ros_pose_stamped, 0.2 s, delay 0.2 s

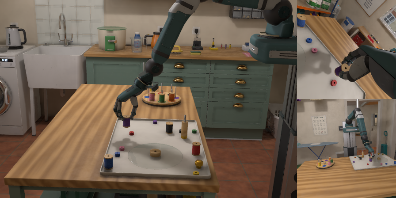R 656 190 957, 1 0 -100, 96 28 1, 23, tips 15 27 124, 24 63 126, 7 67 125. Base. Camera 399 1516 1469, 12 -94 -31, -99 -13 2
pose: {position: {x: 0.6561, y: 0.1899, z: 0.9575}, orientation: {x: 0.600, y: 0.800, z: 0.002, w: 0.003}}
gripper: {position: 0.0233}
thumb: {thumb_x: 0.0149, thumb_y: 0.0268, thumb_z: 0.1242}
index: {index_x: 0.0243, index_y: 0.0634, index_z: 0.1257}
middle: {middle_x: 0.0066, middle_y: 0.0668, middle_z: 0.1249}
base: {forward: 0.0000, left: 0.0000, turn_left: 0.000}

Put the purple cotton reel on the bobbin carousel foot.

pose: {position: {x: 0.6236, y: 0.0950, z: 0.9811}, orientation: {x: 0.657, y: 0.754, z: 0.003, w: 0.002}}
gripper: {position: 0.0087}
thumb: {thumb_x: 0.0159, thumb_y: 0.0372, thumb_z: 0.1220}
index: {index_x: 0.0233, index_y: 0.0579, index_z: 0.1244}
middle: {middle_x: 0.0064, middle_y: 0.0613, middle_z: 0.1230}
base: {forward: 0.0001, left: 0.0000, turn_left: 0.000}
